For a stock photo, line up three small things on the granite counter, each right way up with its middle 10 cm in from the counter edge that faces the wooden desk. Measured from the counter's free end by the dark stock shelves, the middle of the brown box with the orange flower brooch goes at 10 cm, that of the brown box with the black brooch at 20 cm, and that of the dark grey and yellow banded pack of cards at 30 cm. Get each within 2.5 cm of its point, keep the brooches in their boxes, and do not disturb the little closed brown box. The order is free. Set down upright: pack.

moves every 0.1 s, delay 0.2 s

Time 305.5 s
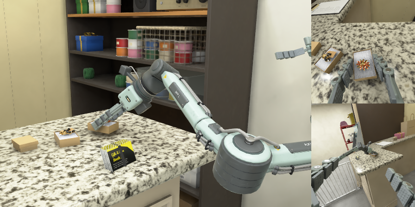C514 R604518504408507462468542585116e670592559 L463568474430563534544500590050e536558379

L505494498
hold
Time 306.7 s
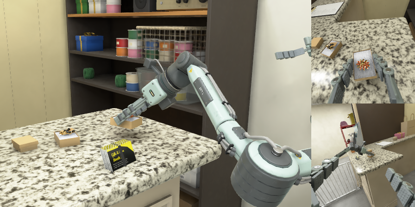C514 R604518504408507461468542585116e670592559 L485563465436563543556500583050e546557360

L549505481500512499500
L546508483500510500500e531505468
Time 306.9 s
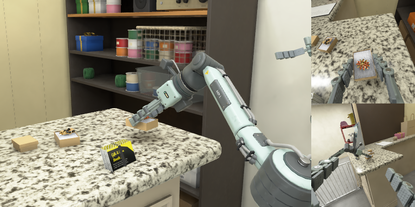C514 R604518504408507461468542585116e670592559 L496563461440563549564500577050e552557352

L535513488500507499500e525506477
L523516492500504499500e519504484
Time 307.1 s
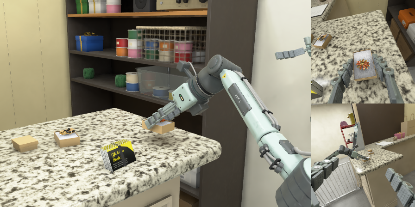C514 R604518504408507461468542585116e670592559 L504564457444563553569500572050e556557348

L511515496e512501490
L504511498500500500517e506500495
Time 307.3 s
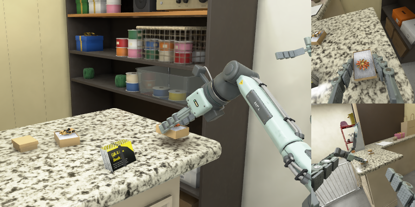C514 R604518504408507461468542585116e670592559 L514567454447563557573500568050e564559341

L501507500e502500498
hold
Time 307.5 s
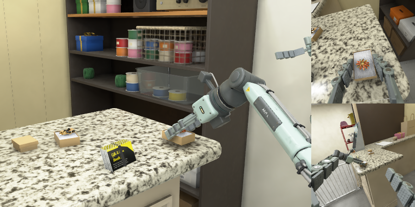C514 R604518504408507461468542585116e670592559 L516570453448563557574500568050e565559340

hold
hold
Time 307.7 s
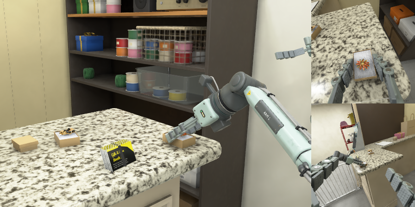C514 R604518504408507462468542585116e670592559 L516571453447563557574500568051e566559339

hold
hold
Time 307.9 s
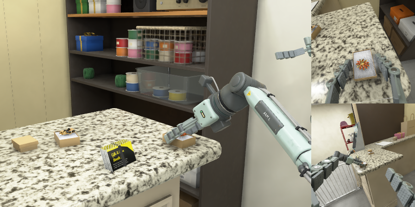C514 R604518504408507462468542585116e670592559 L516571453447563557574500568068e566559339

hold
L499490500
L497480500500500500533
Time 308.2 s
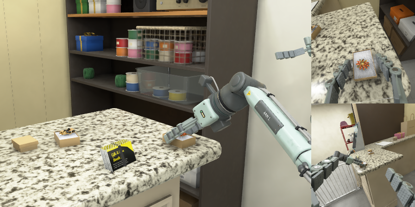C514 R604518504408507462468542585116e670592559 L516571453447563557574500568067e566559340

L487472501499496498500
L477470503498490497500
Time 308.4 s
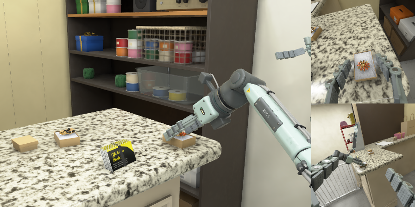C514 R604518504408507462468542585116e670592559 L515568453447563557574500568067e565559340

L471477505498486497500
L468486504498484497500
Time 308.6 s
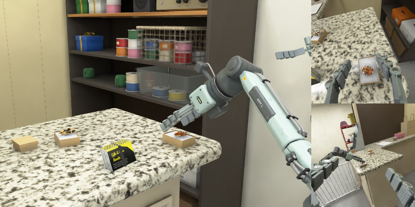C514 R604518504408507462468542585116e670592559 L510560454445565552569499573074e557558347

L468493503498482497500
L470497503498482498500
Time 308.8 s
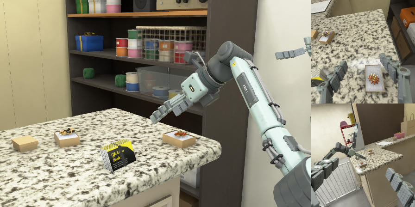C514 R604518504408507462468542585116e670592559 L503557455441568545560499580098e550557354

L472499504498482499500
L473500503499481499500
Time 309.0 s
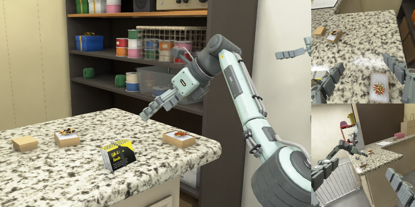C514 R604518504408507462468542585116e670592559 L497556456438570535548499588100e545556361

L474501503499481499500
L475501502499482500500e487494527
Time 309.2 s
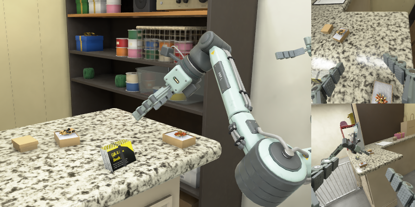C514 R604518504408507462468542585116e670592559 L491556456434571525535499594100e541555368

L475501503499482501500e489493525
L475500502499482502500
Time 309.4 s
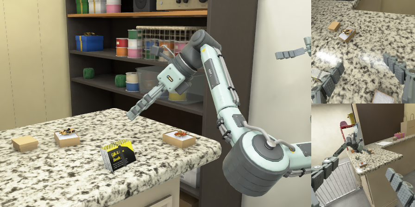C514 R604518504408507462468542585116e670592559 L485556457432572515522500598100e538554374

L474501503499482502500
L474501503499482503500
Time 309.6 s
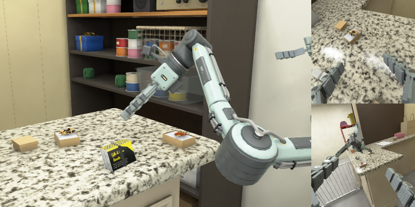C514 R604518504408507462468542585116e670592559 L481556457430571508511500599100e537553377

L474501503499483503500
L473502502499483504500
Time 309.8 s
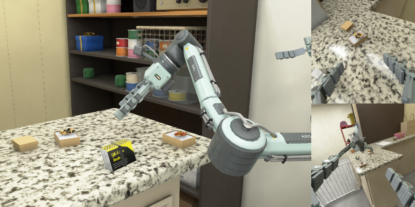C514 R604518504408507462468542585116e670592559 L475556458429571497497501600100e534552384

L471502502499482505500
L469503503499483505500
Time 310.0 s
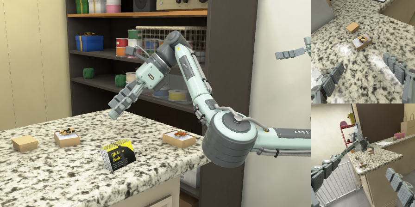C514 R604518504408507462468542585116e670592559 L469556459429569487484502599100e533551391

L465505503499484506500
L463508501499486506500
